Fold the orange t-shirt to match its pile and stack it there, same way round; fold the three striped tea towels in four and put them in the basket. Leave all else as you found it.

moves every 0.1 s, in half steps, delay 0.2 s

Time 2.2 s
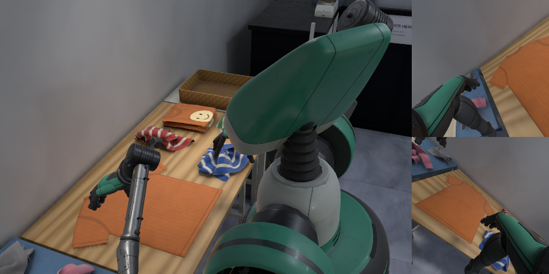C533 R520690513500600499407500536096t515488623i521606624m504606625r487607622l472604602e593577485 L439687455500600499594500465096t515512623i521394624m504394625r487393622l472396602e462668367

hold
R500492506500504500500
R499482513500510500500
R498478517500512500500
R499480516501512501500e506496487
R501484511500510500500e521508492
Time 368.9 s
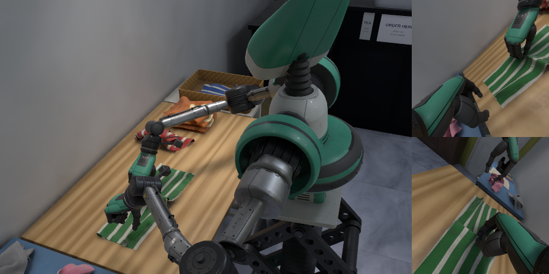C533 R448725520500600500459500409000t515545621i518560625m504559626r487554622l473555609e530673580 L441711464500600500584500446019t515477624i515430626m507457574r490460566l478461560e500656375

R500442500
R500442500
R501440499e493472510
R500440500r500499500e491470510
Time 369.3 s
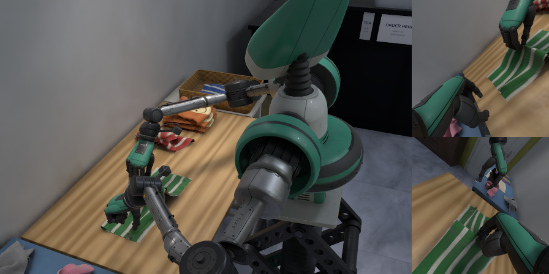C533 R448714520500600500459500409000t515545621i518560625m504559626r487554622l473555609e529668582 L441711464500600500584500446019t515477624i515430626m507457574r490460566l478461560e500656375

R500442500
R501444499
R500440500
R500440500
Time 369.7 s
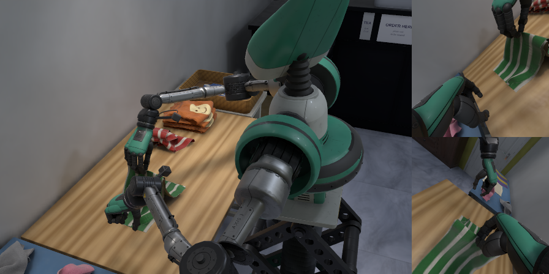C533 R448702520500600501459501409000t515545621i518560625m504559626r487553622l473555609e527663584 L441711464500600500584500446019t515477624i515430626m507457574r490460566l478461560e500656375

R501440501
R503442500
R504444504500504500500
R508444509500510500500
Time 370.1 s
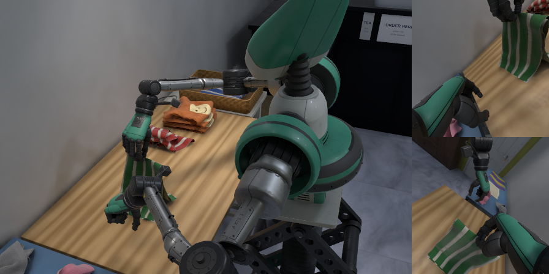C533 R448689520500600501459501409000t515545621i518560625m504559626r487553622l473555609e526658585 L441711464500600500584500446019t515477624i515430626m507457574r490460566l478461560e500656375

R512446516500518500500
R517448520500522500500e517474526
R520450523500522500500
R518450524500522500500
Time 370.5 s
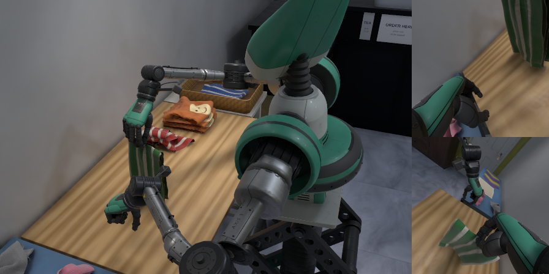C533 R451676524500600501447501415000t515545621i518560625m504559626r487553622l473555609e528653589 L441711464500600500584500446019t515477624i515430626m507457574r490460566l478461560e500656375

R520456529500524500500
R523464537500526500500
R526470542500526500500
R528472544500526500500
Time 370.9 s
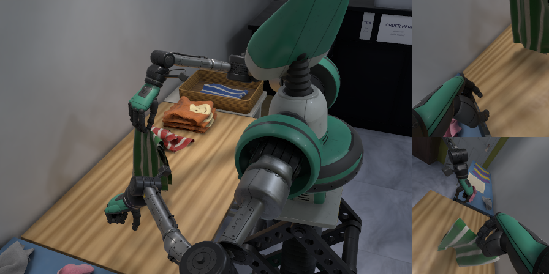C533 R455668530500600501434500425000t515545621i518560625m504559626r487553622l473555609e533649595 L441711464500600500584500446019t515477624i515430626m507457574r490460566l478461560e500656375

R526474540500524497500
R525478535500522497500
R519482530500518500500
R513486522500514500500
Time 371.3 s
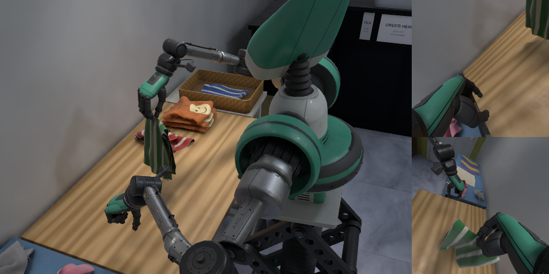C533 R461663540500600500420501439000t514545621i518560625m504559626r487553622l473555609e541647600 L441711464500600500584500446019t515477624i515430626m507457574r490460566l478461560e500656375

R508492512500508500500
R503496505
hold
hold
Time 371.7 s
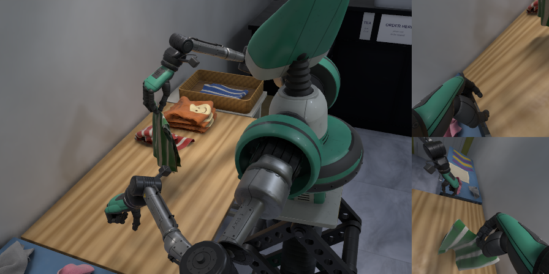C533 R462661542500600500418500443000t514545621i518560625m504559626r487553622l473555609e544646602 L441711464500600500584500446019t515477624i515430626m507457574r490460566l478461560e500656375

hold
hold
hold
hold
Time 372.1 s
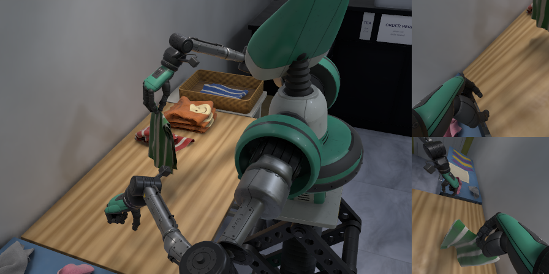C533 R462661542500600500418500443000t514545621i518560625m504559626r487553622l473555609e544646602 L441711464500600500584500446019t515477624i515430626m507457574r490460566l478461560e500656375

hold
hold
hold
hold
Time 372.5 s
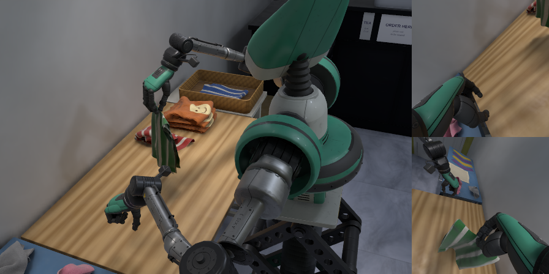C533 R462661542500600500418500443000t514545621i518560625m504559626r487553622l473555609e543646602 L441711464500600500584500446019t515477624i515430626m507457574r490460566l478461560e500656375

hold
hold
hold
hold
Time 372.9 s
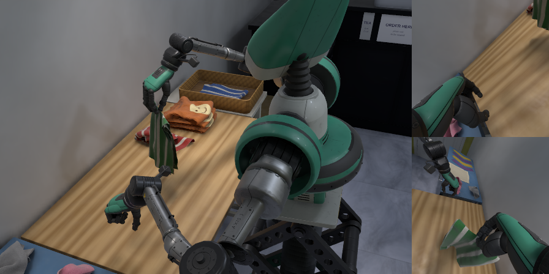C533 R462661542500600500418500443000t514545621i518560625m504559626r487553622l473555609e543646602 L441711464500600500584500446019t515477624i515430626m507457574r490460566l478461560e500656375

hold
hold
hold
hold
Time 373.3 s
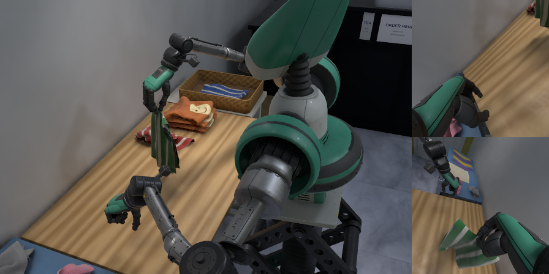C533 R462661542500600500418500443000t514545621i518560625m504559626r487553622l473555609e543646602 L441711464500600500584500446019t515477624i515430626m507457574r490460566l478461560e500656375

hold
hold
hold
hold
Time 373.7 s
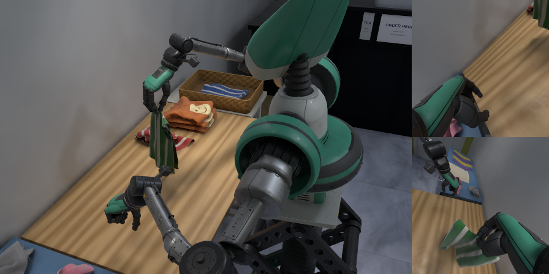C533 R462661542500600500418500443000t514545621i518560625m504559626r487553622l473555609e543646602 L441711464500600500584500446019t515477624i515430626m507457574r490460566l478461560e500656375

hold
hold
hold
hold
hold
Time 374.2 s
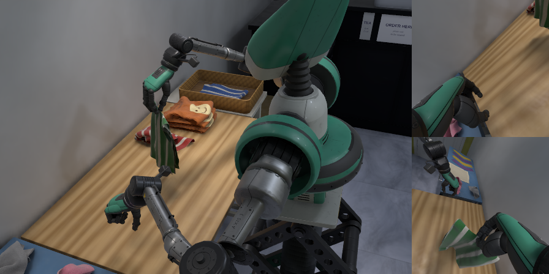C533 R462661542500600500418500443000t514545621i518560625m504559626r487553622l473555609e543646602 L441711464500600500584500446019t515477624i515430626m507457574r490460566l478461560e500656375

B500499500
B500494500
B500486500
B500476500
B500467500
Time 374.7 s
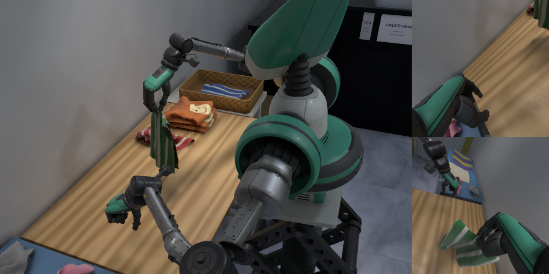C533 R462661543500600501418501443000t514545621i518560625m504559626r487553622l473555609e544646604 L441712465500600500584500446019t515477624i515430626m507457574r490460566l478461560e501656377

B500459500
B500452500
B500447500
B500443500
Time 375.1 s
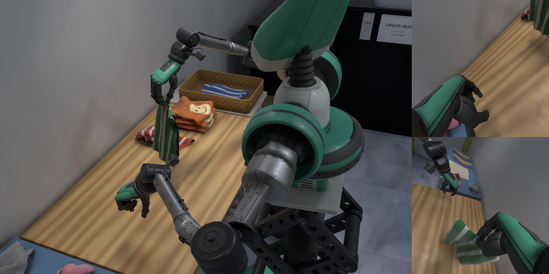C533 R469661560500600500418500443000t514545621i518560625m504559626r487553622l473555609e550646620 L448711482500600500584500446019t515477624i515430626m507457574r490460566l478461560e507656393

B500441500
B500440500
B500440500
B500441499
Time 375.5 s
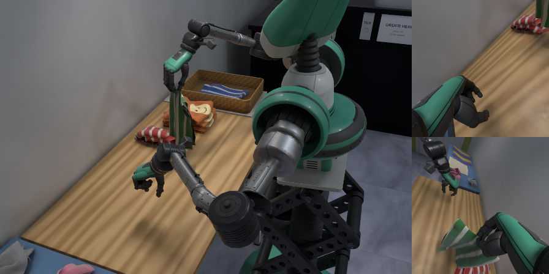C533 R478661584500600500418500443000t514545621i518560625m504559626r487553622l473555609e560646643 L457711505500600500584500446019t515477624i515430626m507457574r490460566l478461560e516656416

B500445499
B500450500
B500457500
B500464500
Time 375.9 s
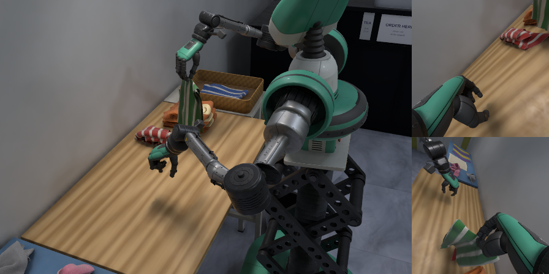C533 R488661609500600500418500443000t514545621i518560625m504559626r487553622l473555609e568646666 L466711530500600499584500446019t515477624i515430626m507457574r490460566l478461560e525656439

B500473500
B500481500
B500491500
hold
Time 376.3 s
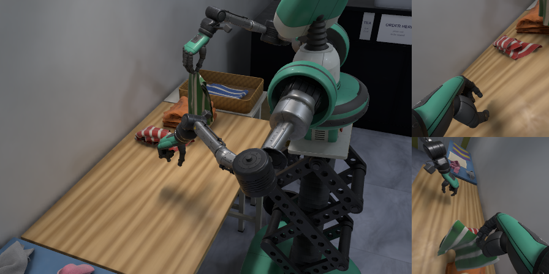C533 R491661618500600500418500443000t514545621i518560625m504559626r487553622l473555609e573646678 L470711540500600499584500446019t515477624i515430626m507457574r490460566l478461560e529656450

hold
hold
hold
hold
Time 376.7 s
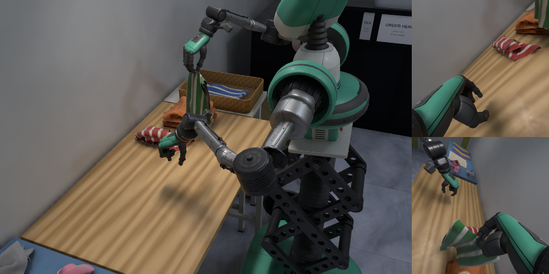C533 R491661618500600500418500443000t514545621i518560625m504559626r487553622l473555609e573646678 L470711539500600500584500446019t515477624i515430626m507457574r490460566l478461560e529656451

hold
R505498515500506500500
R508498534500512500500
R513496557500518500500
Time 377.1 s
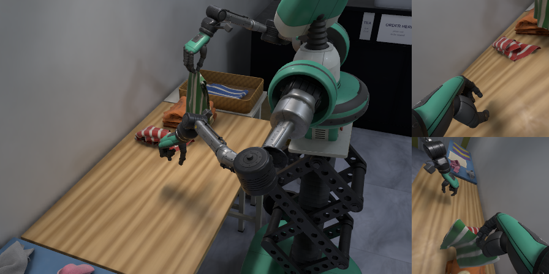C533 R492661620500600500417500445000t514545621i518560625m504559626r487553622l473555609e574646678 L470711540500600500584500446019t515477624i515430626m507457574r490460566l478461560e529656451

R520496574500522500500
R521496581500524500500
R521494581500524500500
R520494580500524500500
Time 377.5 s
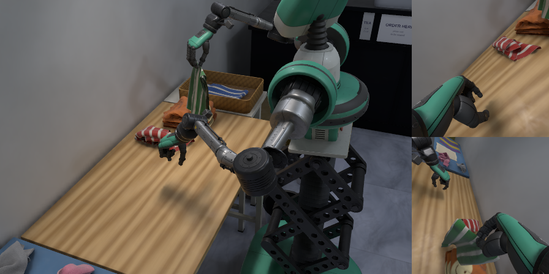C533 R495661634500600500409500458000t514545621i518560625m504559626r487553622l473555609e584646683 L470711540500600500584500446019t515477624i515430626m507457574r490460566l478461560e529656451

R517496580500524500500
R516496581500524500500
R512498583500524500500
R507498582500524500500
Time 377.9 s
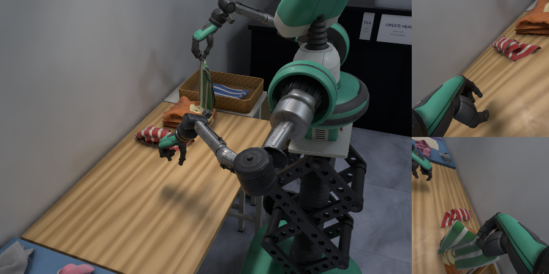C533 R499660654500600499403500477000t514545621i518560625m504559626r487553622l473555609e594644686 L470711540500600500584500446019t515477624i515430626m507457574r490460566l478461560e529656451

R504500582501524499500e526486504
R504500582501522499500
R504498582501522501500
R504498582501524501500
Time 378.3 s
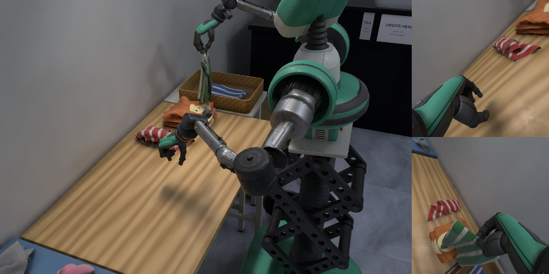C533 R499660669500600499400500492000t514545621i518560625m504559626r487553622l473555609e600642687 L470711540500600500584500446019t515477624i515430626m507457574r490460566l478461560e529656451

R503500583500524500500
R503500583500524500500m501489495
R503500583501522499500
R499504579501522499500
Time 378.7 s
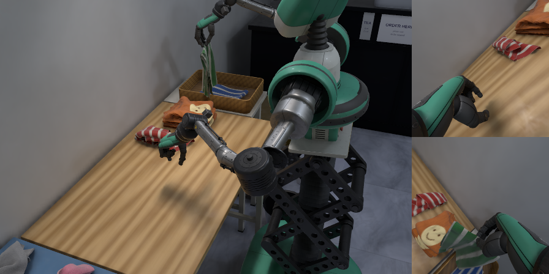C533 R500660689500600499401500512000t514545621i518560625m504559626r487553622l473555609e603642687 L470711540500600500584500446019t515477624i515430626m507457574r490460566l478461560e529656451

R493512577501520501500
R487518577501518501500
R482522577501516501500
R479524575500516500500
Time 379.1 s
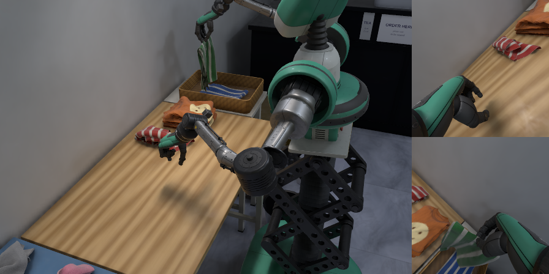C533 R498662704500600499403500524000t514545621i518560625m505559626r487553622l473555609e600643687 L470711540500600500584500446019t515477624i515430626m507457574r490460566l478461560e529656451

R480526573500516500500
R481522566503516500500
R483518558503514500500
R488514543501510501500
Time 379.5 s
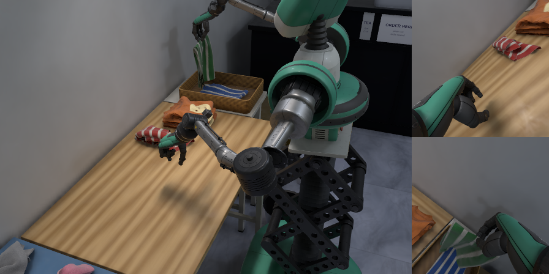C533 R494667720500600499407501536000t514545621i518560625m505559626r487553622l473555609e592644685 L470711540500600500584500446019t515477624i515430626m507457574r490460566l478461560e529656451

R492510530501506501500
R495504514
R499500504
R500498500500502500500
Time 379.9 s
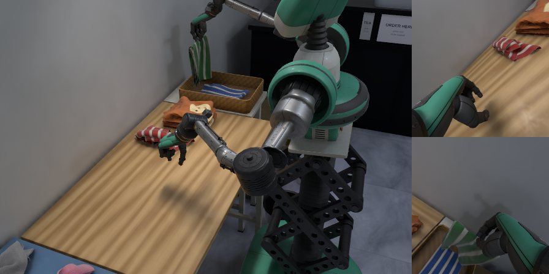C533 R491670727500600500408500540000t514545621i518560625m505559626r487553622l473555609e588644684 L470711540500600500584500446019t515477624i515430626m507457574r490460566l478461560e529656451

hold
hold
hold
hold
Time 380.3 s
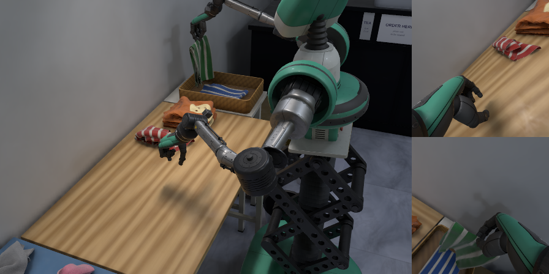C533 R491670727500600499409500541000t514545621i518560625m505559626r487553622l473555609e587644684 L470711540500600500584500446019t515477624i515430626m507457574r490460566l478461560e529656451

R500500497
R501500496
hold
R500498500
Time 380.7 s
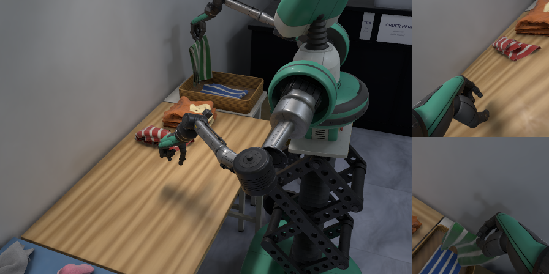C533 R491670727500600500409500541000t514545621i518560625m505559626r487553622l473555609e588644684 L470711540500600500584500446019t515477624i515430626m507457574r490460566l478461560e529656451

hold
hold
hold
hold
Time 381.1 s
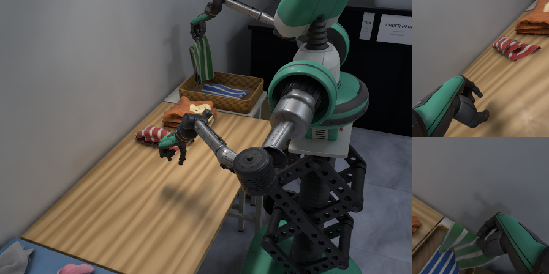C533 R491670727500600499409500541000t514545621i518560625m505559626r487553622l473555609e588644684 L470711540500600500584500446019t515477624i515430626m507457574r490460566l478461560e529656451

R495506503
R488514505
R481522510
R478528513503500500500
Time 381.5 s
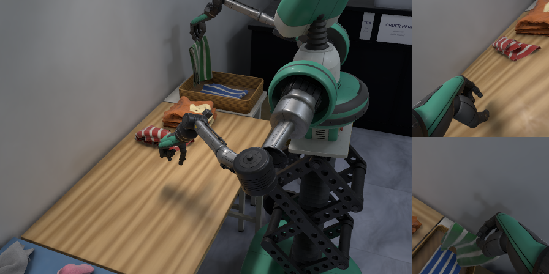C533 R490671727500600499409500541000t514545621i518560625m505559626r487553622l473555609e586644684 L470711540500600500584500446019t515477624i515430626m507457574r490460566l478461560e529656451

R481534510e481502494
R490536505
R507530498
R524524492
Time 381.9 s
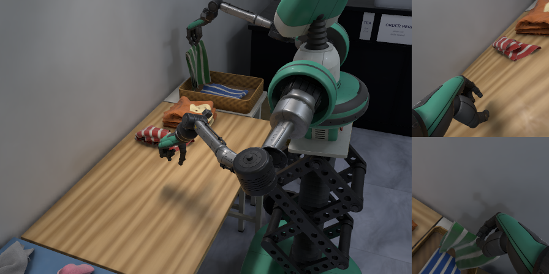C533 R486679729500600500409500541000t514545621i518560625m505559626r487553622l473555609e582645682 L470711540500600500584500446019t515477624i515430626m507457574r490460566l478461560e529656451

R535514488
R540508482
R541506481
R541506481
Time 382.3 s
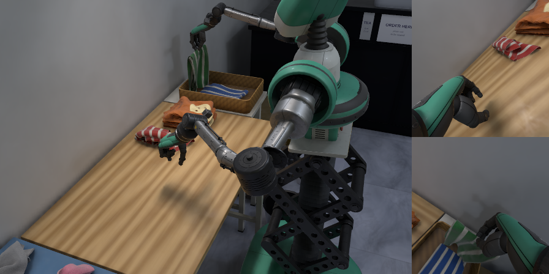C533 R493682727500600501409500541000t514545621i518560625m505559626r487553622l473555609e592648685 L470711540500600500584500446019t515477624i515430626m507457574r490460566l478461560e529656451

R542506484
R542508484
R540510482
R540512482
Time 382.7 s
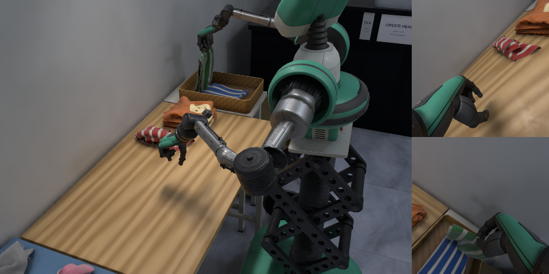C533 R503684723500600501409499541000t514545621i518560625m505559626r487553622l473555609e603647686 L470711540500600500584500446019t515477624i515430626m507457574r490460566l478461560e529656451

R539514484
R539516484
R537516485
R537518485
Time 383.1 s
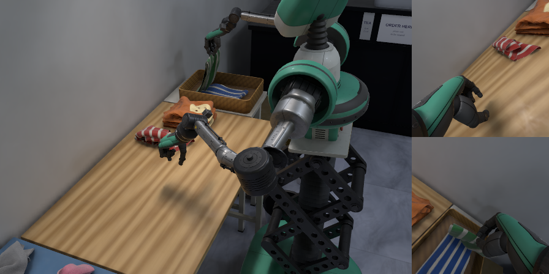C533 R510687720500600501409499541000t514545621i518560625m505559626r487553622l473555609e614645686 L470711540500600500584500446019t515477624i515430626m507457574r490460566l478461560e529656451

R535524485
R535528485
R532528486
R532526486
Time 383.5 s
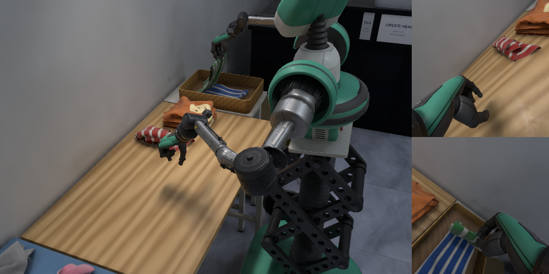C533 R518692716500600501409500541000t514545621i518560625m505559626r487553622l473555609e622641686 L470711540500600500584500446019t515477624i515430626m507457574r490460566l478461560e529656451

R532528486
R533528487
R530528487
R529530488
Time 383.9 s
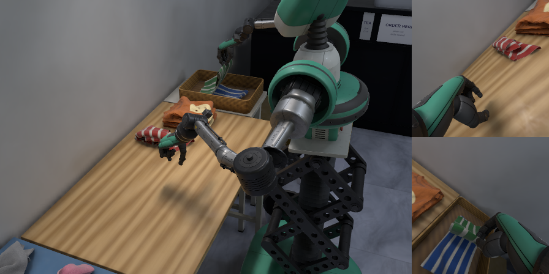C533 R525698714500600501409500541000t514545621i518560625m505559626r487553622l473555609e629637684 L470711540500600500584500446019t515477624i515430626m507457574r490460566l478461560e529656451

R525534490
R525538490
R522538490
R522536490
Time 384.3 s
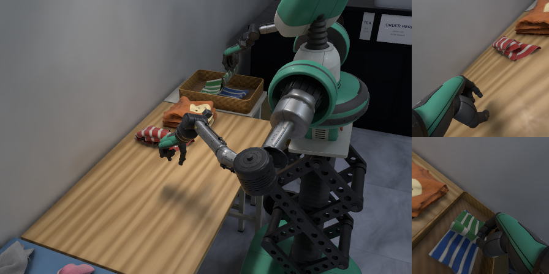C533 R530706711500600500409500541000t514545621i518560625m505559626r487553622l473555609e632634683 L470711540500600500584500446019t515477624i515430626m507457574r490460566l478461560e529656451

R524536492
R525538490
R522538490
R521538492
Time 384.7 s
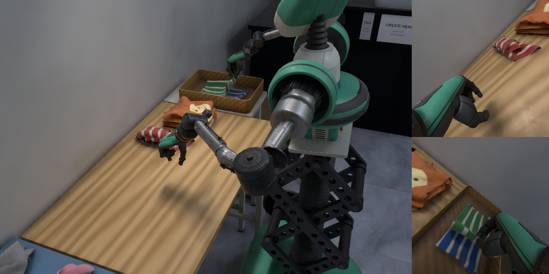C533 R535714709500600500409500541000t514545621i518560625m505559626r487553622l473555609e634633682 L470711540500600500584500446019t515477624i515430626m507457574r490460566l478461560e529656451

R521538492
R519538490
R518534492
R515532492
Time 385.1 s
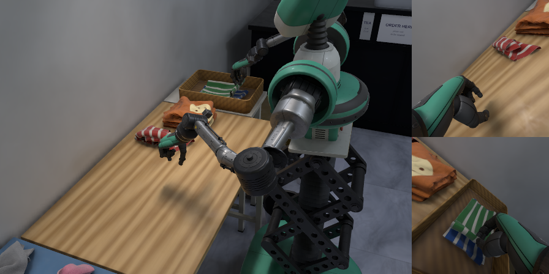C533 R540723707500600500409500541000t514545621i518560625m505559626r487553622l473555609e634632682 L470711540500600500584500446019t515477624i515430626m507457574r490460566l478461560e529656451

R511522497
R508516497
hold
R501502499
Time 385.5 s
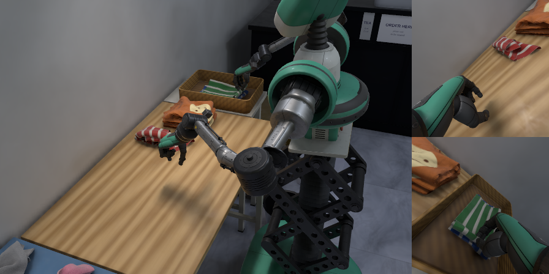C533 R542728706500600500409500541000t514545621i518560625m505559626r487554622l473555609e634633682 L470711540500600500584500446019t515477624i515430626m507457574r490460566l478461560e529656451

hold
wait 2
R505504497
R510508495
R512508495
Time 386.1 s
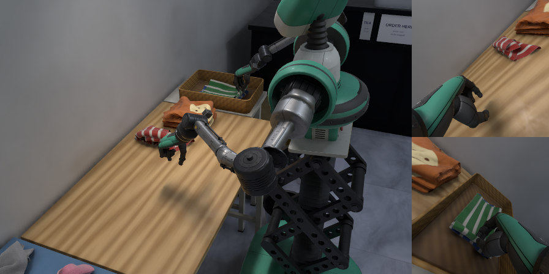C533 R543728706500600500409500541000t514545621i518560625m505559626r487554622l473555609e634633682 L470711540500600500584500446019t515477624i515430626m507457574r490460566l478461560e529656451

R512506495i502479492
R508504497t504518491i502483494m500492496r500501500l499502500
Rt502502499i502493498m499497498r500504500l499505500
R503500500t501488502i501502499m499502499r501508499l500506500
